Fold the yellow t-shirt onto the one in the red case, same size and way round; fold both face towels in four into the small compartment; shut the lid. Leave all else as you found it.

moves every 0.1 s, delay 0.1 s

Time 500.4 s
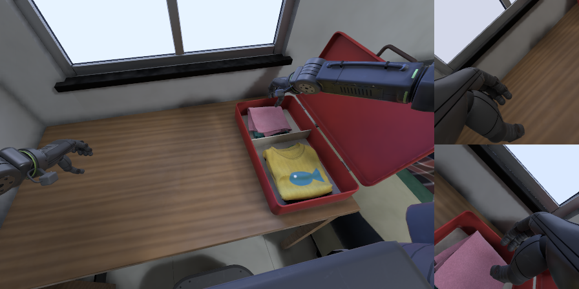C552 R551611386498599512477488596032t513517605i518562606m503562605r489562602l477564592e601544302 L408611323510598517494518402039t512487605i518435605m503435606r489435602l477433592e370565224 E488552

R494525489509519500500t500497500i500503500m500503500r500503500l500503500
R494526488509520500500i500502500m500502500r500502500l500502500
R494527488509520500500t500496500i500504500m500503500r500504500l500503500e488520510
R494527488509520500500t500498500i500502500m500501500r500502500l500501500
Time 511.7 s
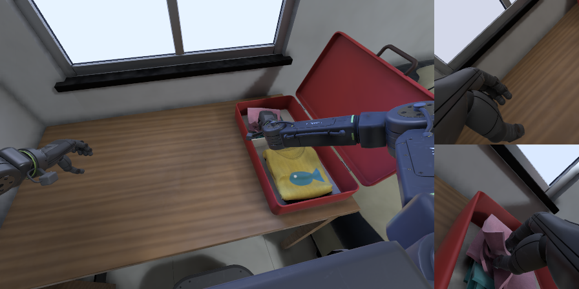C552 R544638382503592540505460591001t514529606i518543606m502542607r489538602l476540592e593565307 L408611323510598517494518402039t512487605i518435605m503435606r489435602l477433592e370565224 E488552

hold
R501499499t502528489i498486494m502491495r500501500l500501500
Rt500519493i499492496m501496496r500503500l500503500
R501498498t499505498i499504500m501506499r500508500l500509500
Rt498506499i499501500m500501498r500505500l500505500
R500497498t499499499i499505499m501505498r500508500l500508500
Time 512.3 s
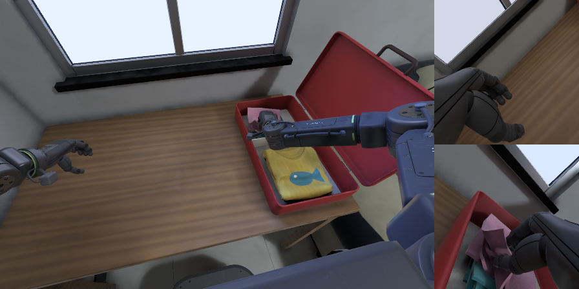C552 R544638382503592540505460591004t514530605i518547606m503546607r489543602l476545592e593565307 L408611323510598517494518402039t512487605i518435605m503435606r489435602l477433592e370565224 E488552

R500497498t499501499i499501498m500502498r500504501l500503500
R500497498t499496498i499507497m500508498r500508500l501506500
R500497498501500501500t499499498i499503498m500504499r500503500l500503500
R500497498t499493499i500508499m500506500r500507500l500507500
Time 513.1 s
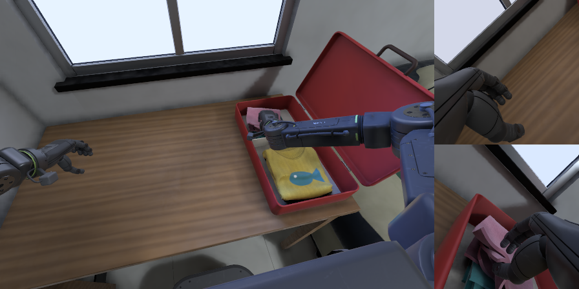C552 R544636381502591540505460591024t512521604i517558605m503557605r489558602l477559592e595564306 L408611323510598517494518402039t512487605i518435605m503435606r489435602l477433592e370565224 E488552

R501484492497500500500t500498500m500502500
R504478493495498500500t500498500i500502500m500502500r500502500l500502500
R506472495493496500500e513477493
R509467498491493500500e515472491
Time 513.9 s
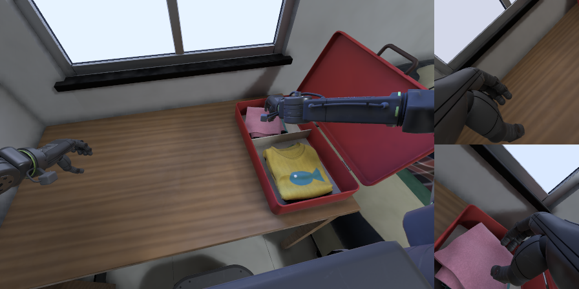C552 R548618379499597524493476597031t512518604i518562605m503561605r489562602l477563592e603551301 L408610323510598517494518402039t512487605i518435605m503435606r489435602l477433592e370564224 E488552

R514464507490488499500
R513469507492490499500e504486495
R510476505494492499500
R506486502496495500500
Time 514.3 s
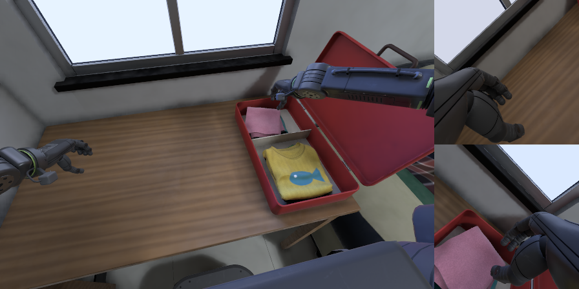C552 R552607381497599513481487597031t512518604i518562605m503561605r489562602l477563592e605544298 L408611323510598517494518402039t512487605i518435605m503435606r489435602l477433592e370565224 E488552

hold
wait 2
R500499499
R500498499
R503492498501497498500
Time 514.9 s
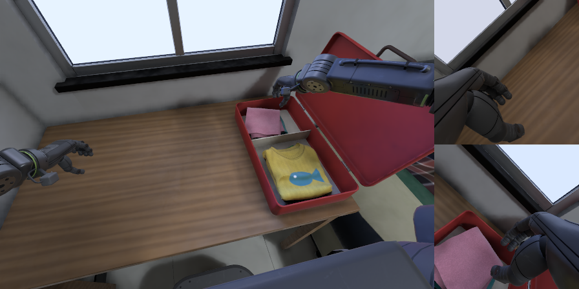C552 R553605381497599510477489597031t512518604i518562605m503561605r489562602l477563592e606543297 L408611323510598517494518402039t512487605i518435605m503435606r489435602l477433592e370565224 E488552

R506485496503494496500t501499500m500501500r500501500l500501500
R510474494505489493500
R513466492506486491500i500501500
R515460491506483490500t500499500
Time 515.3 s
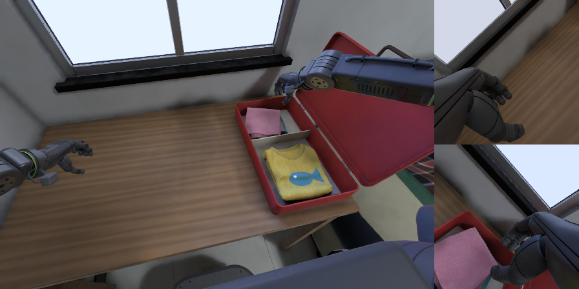C552 R555601380500599513471488595032t513517604i518562605m503562605r489562602l477564592e608542295 L408611323510598517494518402039t512487605i518435605m503435606r489435602l477433592e370565224 E488552

R516459490507482490500l500501500
R516459490507482490500
R516459490507483490500t500499500i500501500m500501500r500501500
R516458491506483490500
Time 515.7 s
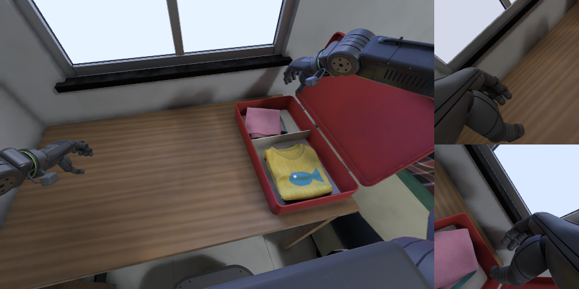C552 R561587378509597522451485586033t513516604i518562605m503562605r489563602l476565592e613541288 L408611323510598517494518402039t512487605i518435605m503435606r489435602l477433592e370565224 E488552

R516459491506483490500
R517460491507482490500
R519462491507482490500t500499500m500501500r500501500l500501500
R522464491507482490500
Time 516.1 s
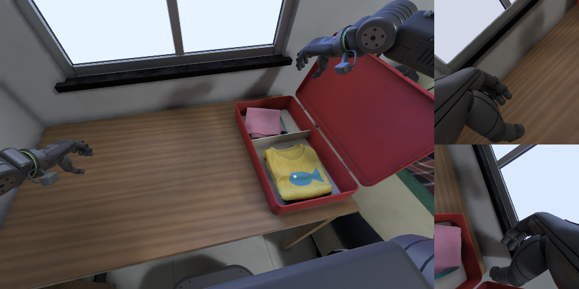C552 R566573375515594532432486572035t513516604i518563605m503563605r489564602l476565592e616540282 L408611323510598517494518402039t512487605i518435605m503435606r489435602l477433592e370565224 E488552

R524467492507483490500i500501500
R528471493507483489500
R531474494507483489500t500499500l500501500
R535477496507483489500
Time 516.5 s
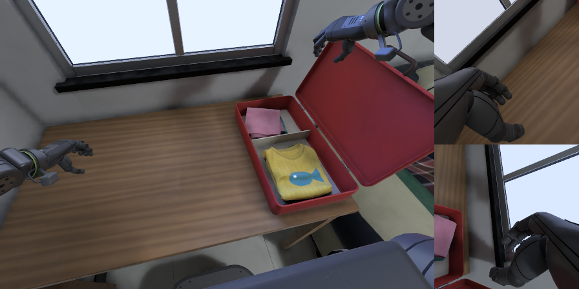C552 R574561373518588543417490555036t513515604i518564605m503564605r489564602l476566592e618541278 L408611323510598517494518402039t512487605i518435605m503435606r489435602l477433592e370565225 E488552

R538480496507483490500i500501500m500501500r500501500
R542485497507483490500
R546488498507483490500t500499500l501501500
R549492499507483489500
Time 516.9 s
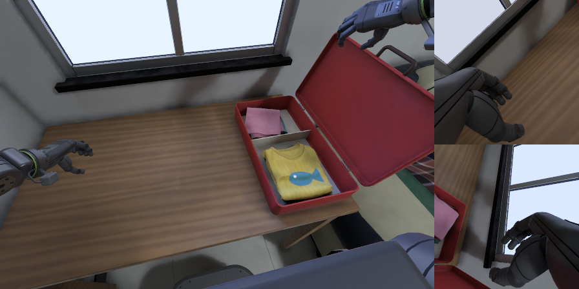C552 R587554372518582554407497536038t513514604i518565605m503565605r489565602l476567592e620542275 L408611323510598517494518402039t512487605i518435605m503435606r489435602l477433592e370565225 E488552

R551494500507483489500t500499500i500501500m500501500r500501500
R552495500507483489500
R552496500507483489500e496491506
R544497500506486491500
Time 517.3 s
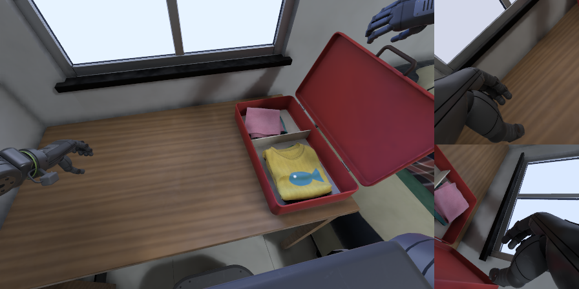C552 R604551372515575564401506516039t512514604i518565605m503566605r489566602l477567592e620543274 L408611323510598517494518402039t512487605i518435605m503435606r489435602l477433592e370565225 E488552

R534496500505489493500
R520497499502494495500
hold
R502499499
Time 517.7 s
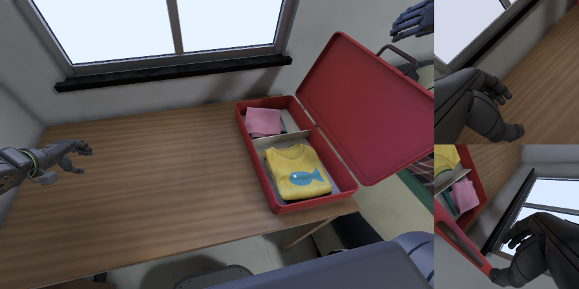C552 R617550372511570571401514501040t512513604i518566605m503566605r489566602l477567592e618539277 L408611323510598517494518402039t512487605i518435605m503435606r489435602l477433592e370565225 E488552

hold
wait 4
R499499498
hold
hold
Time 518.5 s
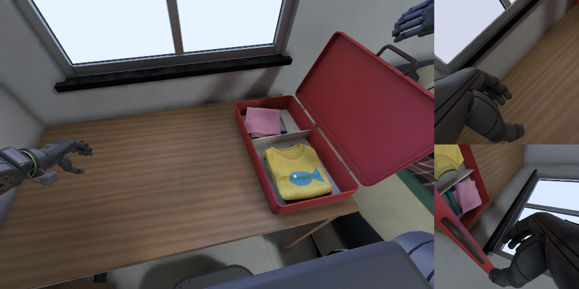C552 R618550372512570570401516501040t512513604i518566605m503566605r489566602l477567592e618539277 L408611323510598517494518402039t512487605i518435605m503435606r489435602l477433592e370565224 E488552

R499499499
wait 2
R500502499
R501506500t500501500i500499500r500499500l500499500
R503511500m500499500
R504514501i500498500m500498500r500498500l500498500
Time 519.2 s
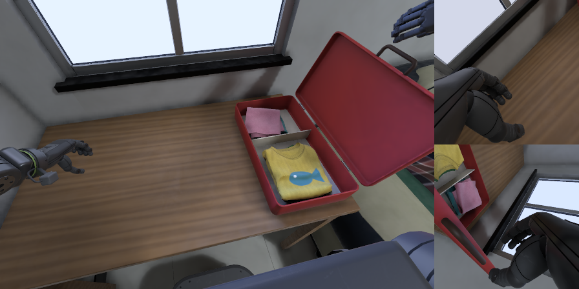C552 R618551373512570570401516501040t512514604i518566605m503566605r489566602l477567592e618539277 L408611323510598517494518402039t512487605i518435605m503435606r489435602l477433592e370565225 E488552

R505517501t500505500i500497500
R505518502501500500500t500502500i500498500m500498500r500498500
R505517502t500504500i500497500
R505517502t501509498i500494499m500496499r500497500l500497500
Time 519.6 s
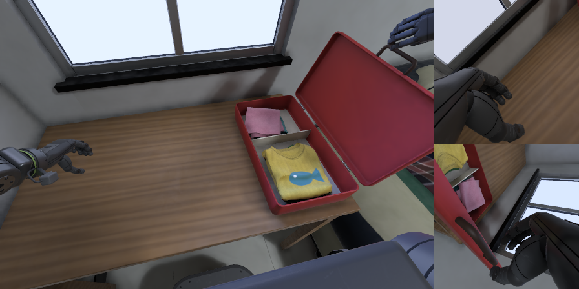C552 R620556374512570571401515501034t513517604i518563605m503564605r489564602l477566592e619541277 L408611323510598517494518402039t512487605i518435605m503435606r489435602l477433592e370565225 E488552

R504514501t500501500i500499500m500499500
R503511500t500507499i500495499m500497499
Rt499496501i500502500m500499500
hold
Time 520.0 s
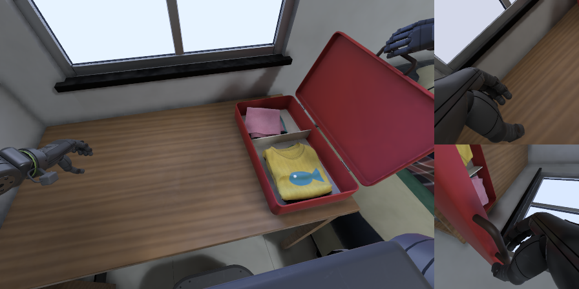C552 R621562374512570571401515501027t513521604i518559605m503561605r489561602l477563592e619543277 L408611323510598517494518402039t512487605i518435605m503435606r489435602l477433592e370565224 E488552

R500499499t500495501
R500499499t500501501i500498501m500498501r500497500l500498500
Rt501504499i500499500m500500501
Rt501512497i500495499m500498499l500498500
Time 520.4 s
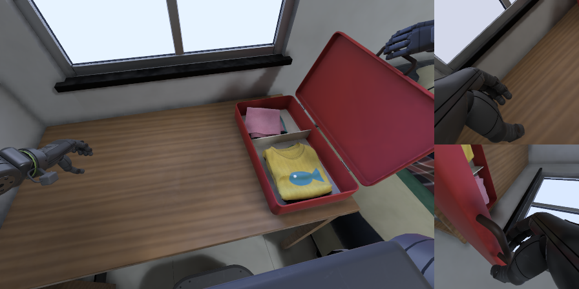C552 R622563375512569571401515501029t512518605i518560605m503560605r489560602l477562592e619543277 L408611323510598517494518402039t512487605i518435605m503435606r489435602l477433592e370565225 E488552

Rt500501500i500499500m500499500
Rt500499501i500498500m500497500r500498500l500498500
Rt500497501i500501500m500500501l500497500
Rt500508498i500496499m500497499
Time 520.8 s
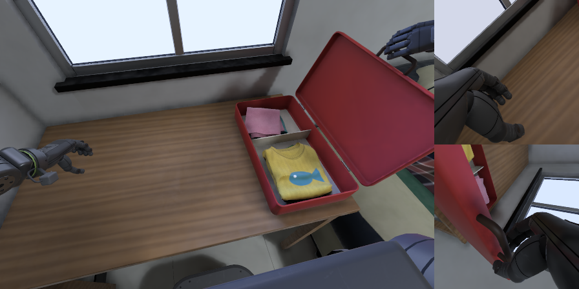C552 R622563375512569571401515501022t513523604i518557605m503558605r489557602l477560592e619543277 L408611323510598517494518402039t512487605i518435605m503435606r489435602l477433592e370565225 E488552

Rt500501500i500499500m500499500r500499500
Rt500508498i500496499m500497499
Rt500496501i500501501m500499500
Rt500501500i500499500r500497500l500497500
Rt501507498i500497499m500498499
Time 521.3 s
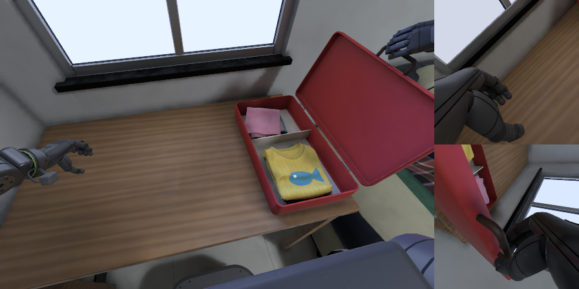C552 R622563375512569571401515502015t513527603i518555605m503555605r489556602l477558592e619543277 L408611323510598517494518402039t512487605i518435605m503435606r489435602l477433592e370565225 E488552

Rt500500501i500497500m500497500
Rt500502500i500498500m500499500
Rt500508497i500496499m500497499r500497500l500497500
Rt502517493i499492497m500496498
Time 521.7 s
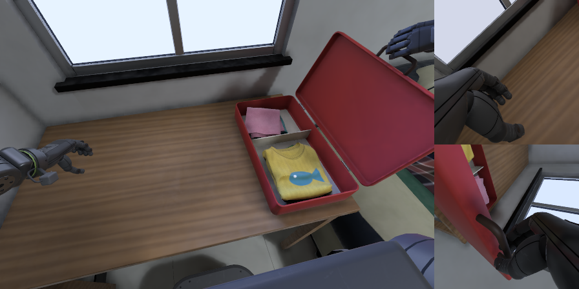C552 R621563375512570571401515501011t513529604i518552605m503554605r489553602l477555592e619543277 L408611323510598517494518402039t512487605i518435605m503435606r489435602l477433592e370565225 E488552

Rt501510496i500495498m500497499
Rm500496499r501497499
Rt501507497i500499500r501496499
Rt501509496m500495498
Rt501511495i500496499m500493498l500498500
Ri500496499l500497500
hold
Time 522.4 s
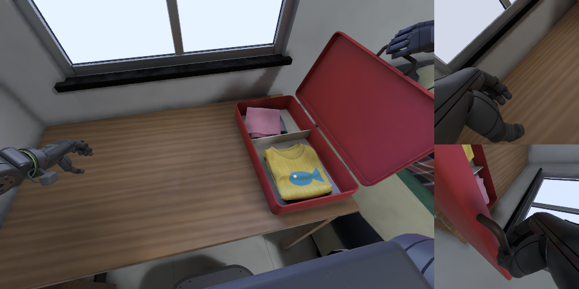C552 R622563375512569571401515501001t514536601i517545602m503553605r489552602l477551592e619543277 L408611323510598517494518402039t512487605i518435605m503435606r489435602l477433592e370565224 E488552

Rt501512496
Rt501512495i500497499
Rm501492498l500499500
Rt501513494i500496499r500496498
Rl500499500
Rm500492497l500499500
R498498498m500491497
R494497497r501497499l500499500
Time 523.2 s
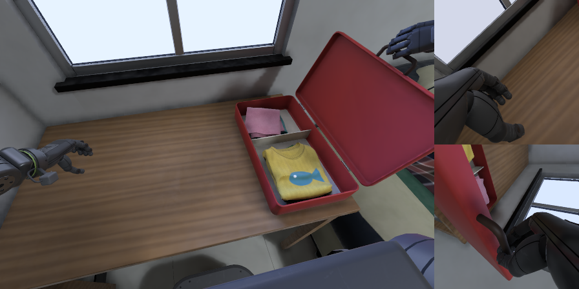C552 R621563375512569571401515501000t514536602i518543603m504553605r489551602l477548592e619543277 L408611323510598517494518402039t512487605i518435605m503435606r489435602l477433592e370565224 E488552

R489495496t501514494
R482493494499500499500
R475492493
R468491492499499498500m500491496
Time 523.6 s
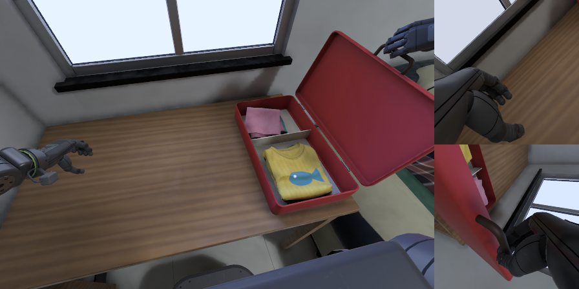C552 R617561374512570571401516501000t513536602i518543603m504552606r490551602l477547592e619543275 L408611323510598517494518402039t512487605i518435605m503435606r489435602l477433592e370565224 E488552

R463491491500499497500
R459492490500499497500
R457493490499499497500
R455495489499499497500
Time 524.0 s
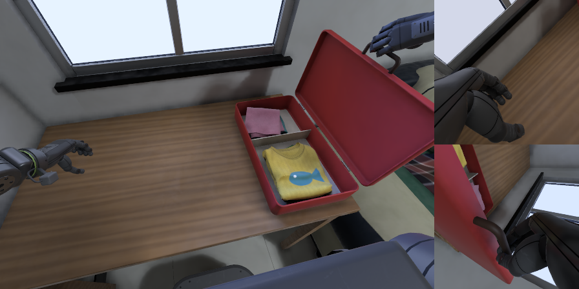C552 R605559371514570570402520500000t513536602i518543603m504552606r490551602l477547592e620544273 L408611323510598517494518402039t512487605i518435605m503435606r489435602l477433592e370565224 E488552

R455497489499499497500
R454499489500499497500
R454501489500498498500
R454503489500498498500
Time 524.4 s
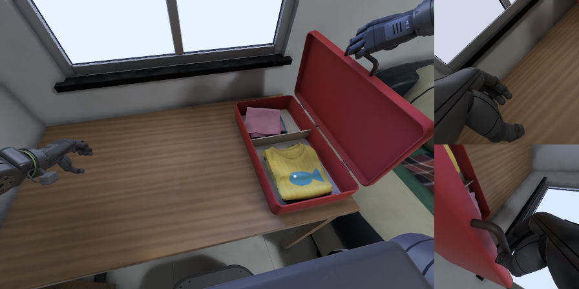C552 R589559368516570570403524498000t513536602i518544603m504553606r490552602l477547592e621545272 L408611323510598517494518402039t512487605i518435605m503435606r489435602l477433592e370565224 E488552

R455506489499498497500
R455508489499499497500e496492506
R455510489499499497500
R456512489500499498500 L499500499500500500500
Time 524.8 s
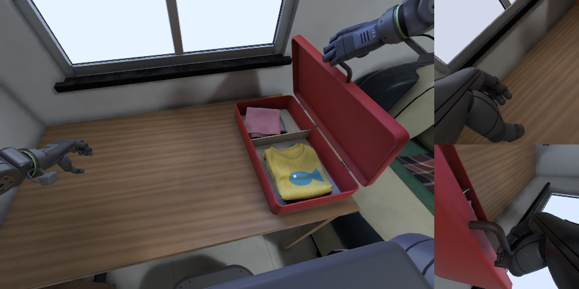C552 R574562365518570569404528496000t513536602i518544603m504552606r490552602l477547592e620544274 L408611323510598517494518402039t512487605i518435605m503435606r489435602l477433592e370565224 E488552

R457516489499499497500i499496498m500490495r500497499
R458518490499498497500
R459520490499499497500i499495498l500499500
R460522490500499497500t503513495
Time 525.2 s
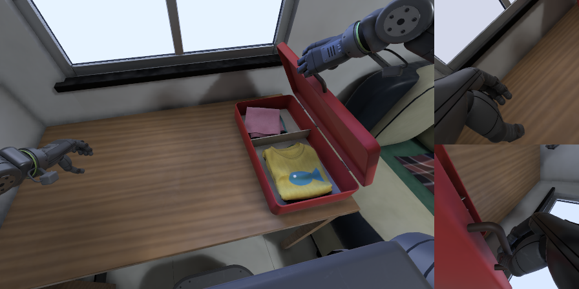C552 R560569362519570569405532494000t513536602i517544603m504552605r490551602l477547592e618541278 L408611323510598517494517402039t512487605i518435605m503435606r489435602l477433592e370565225 E488552

R461524490500499498500
R463525491499498498500
R465527491499498497500e486491520
R466529491499498497500t502514494i500495498m499491496r500499500 L499500498
